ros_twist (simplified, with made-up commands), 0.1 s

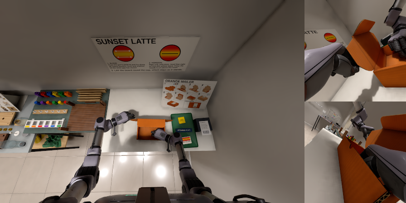R 279 -12 13, 19 46 -87, 40 77 50, 0, tips 14 51 120, 21 54 126, 5 54 125, -12 41 57, -27 39 53. L 408 152 124, 29 -60 -75, -33 67 -66, 0, tips 15 -43 123, 21 -53 126, 5 -51 125, -11 -40 59, -27 -38 54. Base. Camera 216 -1 976, 36 -1 -93, -2 -100 0

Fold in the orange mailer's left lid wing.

right_twist: {linear: {x: 0.000, y: 0.000, z: 0.000}, angular: {x: 0.00, y: 0.00, z: 0.00}}
right_gripper: {position: 0.000}
right_thumb: {thumb_x: 0.000, thumb_y: 0.000, thumb_z: 0.000}
right_index: {index_x: 0.000, index_y: 0.000, index_z: 0.000}
right_middle: {middle_x: 0.000, middle_y: 0.000, middle_z: 0.000}
right_ring: {ring_x: 0.000, ring_y: 0.000, ring_z: 0.000}
right_little: {little_x: 0.000, little_y: 0.000, little_z: 0.000}
left_twist: {linear: {x: -0.119, y: 0.017, z: -0.009}, angular: {x: 0.00, y: 0.00, z: -0.05}}
left_gripper: {position: 0.001}
left_thumb: {thumb_x: 0.000, thumb_y: 0.000, thumb_z: 0.000}
left_index: {index_x: 0.000, index_y: 0.000, index_z: 0.000}
left_middle: {middle_x: 0.000, middle_y: 0.000, middle_z: 0.000}
left_ring: {ring_x: 0.000, ring_y: 0.000, ring_z: 0.000}
left_little: {little_x: 0.000, little_y: 0.000, little_z: 0.000}
cmd_vel: {linear: {x: 0.000, y: 0.000}, angular: {z: 0.00}}
